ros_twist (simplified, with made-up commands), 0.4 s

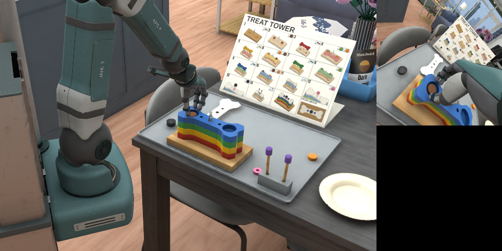R 413 254 127, 0 0 -100, 83 56 0, 33, tips 15 22 124, 24 70 125, 7 71 126. Base. Camera -29 -864 834, 30 79 -54, 94 -35 2

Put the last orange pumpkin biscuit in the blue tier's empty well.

twist: {linear: {x: 0.159, y: -0.027, z: 0.029}, angular: {x: 0.00, y: 0.00, z: -0.23}}
gripper: {position: 0.038}
thumb: {thumb_x: 0.000, thumb_y: -0.004, thumb_z: 0.000}
index: {index_x: 0.000, index_y: 0.009, index_z: 0.000}
middle: {middle_x: 0.000, middle_y: 0.007, middle_z: 0.000}
cmd_vel: {linear: {x: 0.000, y: 0.000}, angular: {z: 0.000}}
